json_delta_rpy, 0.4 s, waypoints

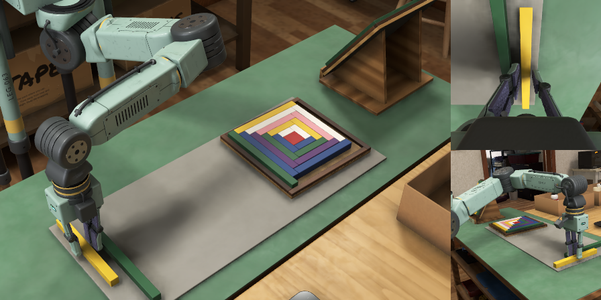R 638 -249 837, 0 0 -100, -2 -100 0, 24. Base. Camera 1419 -580 1769, -57 50 -66, 66 75 0

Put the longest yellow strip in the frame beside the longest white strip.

{"arm": {"position": {"x": 0.7, "y": 0.9, "z": 0.8}, "grip": 0.11}}
